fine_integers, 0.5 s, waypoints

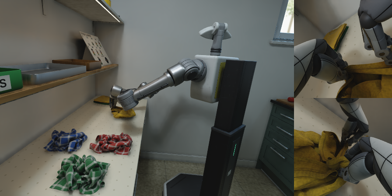R 654 241 846, 9 8 -99, 77 62 12, 1, tips 18 49 132, 24 66 137, 6 66 135, -12 58 131. L 741 333 841, 18 -1 -98, -91 37 -18, 0, tips 17 -42 136, 26 -56 136, 8 -56 138, -12 -51 132. Base. Camera -473 1036 1313, 72 -64 -26, -65 -75 7
65371,24086,84637,13356,27831,1685,111,1840,4869,13224,2439,6636,13713,635,6563,13458,-1152,5813,13108,74077,33339,84073,-16776,24758,-1717,0,1706,-4249,13579,2601,-5602,13583,760,-5594,13757,-1163,-5116,13161,0,0,0

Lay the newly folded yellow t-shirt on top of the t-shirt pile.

65750,23856,84533,13322,27886,1563,0,2249,7901,11490,2118,3671,12416,606,5635,13049,-1153,5808,13109,74389,33167,83840,-16971,24855,-1494,0,2270,-8635,11244,1945,-3397,12443,507,-3934,12814,-1163,-5160,13125,-17,-2,-3
